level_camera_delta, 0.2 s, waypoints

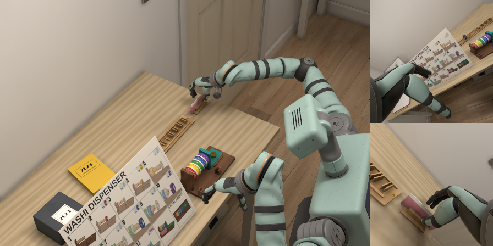R 33 1478 1652, -13 99 8, -82 -15 55, 28, tips 12 19 104, 20 59 105, 6 60 105. L 89 1216 945, 0 100 0, 95 0 -32, 81, tips 13 10 103, 18 -89 104, 3 -90 105. Base. Camera 1533, -1 70 71, 100 1 0

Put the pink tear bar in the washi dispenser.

R501504499500499500501t500500500m500500500 L500500500 B500500500
